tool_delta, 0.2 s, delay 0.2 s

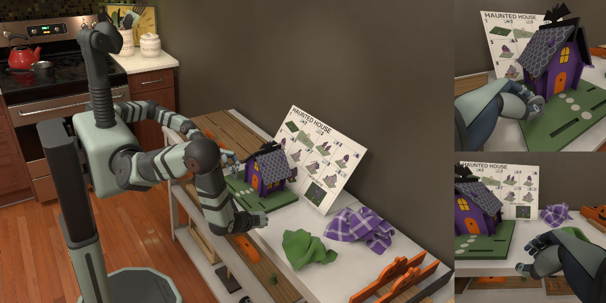R 114 861 918, -9 70 70, 99 0 13, 28, tips 13 19 104, 18 59 106, 3 60 105, -10 60 102. L 53 885 1228, 38 67 -63, -88 7 -46, 3, tips 13 -33 105, 18 -49 105, 4 -48 103, -10 -56 103. Base. Camera 943, 2 54 84, 100 -3 0

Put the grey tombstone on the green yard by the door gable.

R580508576506500493501t500500500i500500500m501500499r500500500 L499500500500500500506t500504500i500495500m500494500r500494500 B500500500
